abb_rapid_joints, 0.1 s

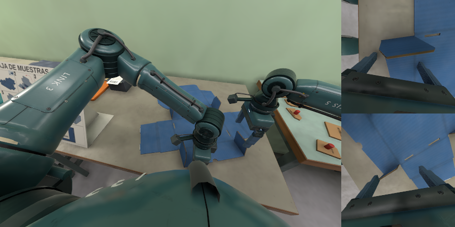R joints 88 51 -88 112 -90 92 -30, 415 -203 78, -3 -1 -100, 100 3 -3, 109. L joints 102 3 -113 111 92 -65 17, 309 -41 14, 3 0 -100, 100 3 3, 110. Torso joints 314. Base. Head 12 46. Camera 105 18 443, 68 14 -72, 21 -98 0
T_ROB_R: MoveAbsJ [87.9,50.7,-88.3,112.0,-89.8,91.6,-30.3], vmax, fine, tool0;
T_ROB_R: g_MoveTo 108.7;
T_ROB_L: MoveAbsJ [102.0,3.0,-113.0,111.0,92.4,-65.3,17.0], vmax, fine, tool0;
T_ROB_L: g_MoveTo 109.9;
Set_torso [314.2];
Set_base [0.0,0.0,0.0];
Set_head [12.0,46.1];

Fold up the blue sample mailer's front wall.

T_ROB_R: MoveAbsJ [87.5,51.0,-88.6,112.3,-91.9,90.2,-30.2], vmax, fine, tool0;
T_ROB_R: g_MoveTo 107.6;
T_ROB_L: MoveAbsJ [100.6,2.9,-113.8,110.2,92.7,-64.5,15.8], vmax, fine, tool0;
T_ROB_L: g_MoveTo 110.0;
Set_torso [312.8];
